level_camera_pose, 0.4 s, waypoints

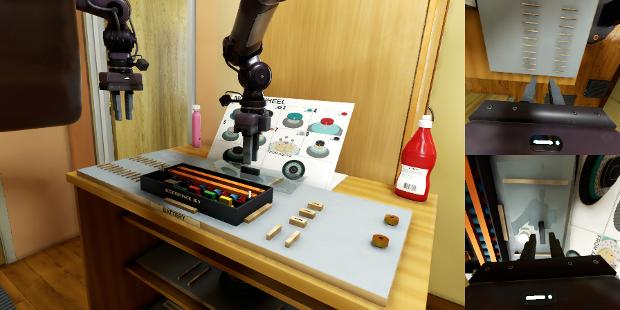R 54 208 737, 0 100 0, 49 0 87, 25. L -312 123 845, 0 100 -1, -59 -1 -81, 23. Base. Camera 280, 1 26 96, 100 -3 0
R513552434500600500549500587025 L422531461500600499441499419023 B500500500

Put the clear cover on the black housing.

R514559434500600500550500587025
